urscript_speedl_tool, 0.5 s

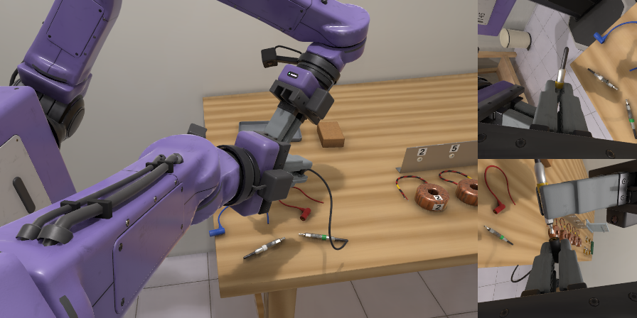R 73 301 399, 67 42 61, 31 -91 29, 11. L 35 297 448, -55 70 -45, 51 71 49, 9. Camera 494, -2 57 82, 100 4 0

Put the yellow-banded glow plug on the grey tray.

speedl(in_tool([-0.010, -0.001, -0.001, -0.21, 0.01, 0.01]), a=5) # right
rq_move(255) # right
speedl(in_tool([0.000, 0.002, 0.000, 0.21, -0.02, 0.00]), a=5) # left
rq_move(255) # left
